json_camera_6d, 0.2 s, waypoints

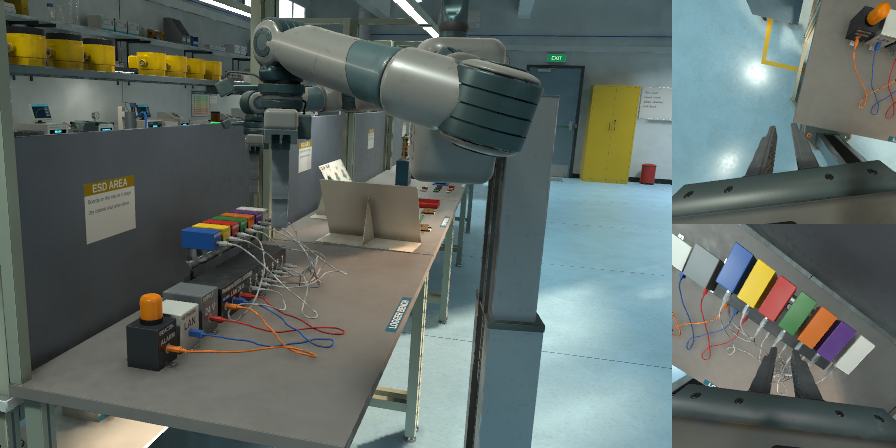R -251 -107 1842, -3 99 15, -20 -16 97, 27. L -87 -10 936, -4 98 20, -9 -21 97, 27. Base. Camera 1405, 4 -98 -21
{"right": {"position": [-0.251, -0.107, 1.842], "rotation": [-0.980, 0.005, -0.199, -0.197, -0.156, 0.968], "gripper": 0.027}, "left": {"position": [-0.087, -0.010, 0.936], "rotation": [-0.996, -0.017, -0.091, -0.086, -0.207, 0.975], "gripper": 0.027}, "base": [0.000, 0.000, 0.000]}

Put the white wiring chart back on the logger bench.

{"right": {"position": [-0.233, -0.119, 1.870], "rotation": [-0.867, 0.073, -0.492, -0.498, -0.106, 0.861], "gripper": 0.027}, "left": {"position": [-0.088, -0.011, 0.936], "rotation": [-0.996, -0.017, -0.091, -0.086, -0.207, 0.975], "gripper": 0.027}, "base": [0.000, 0.000, 0.000]}
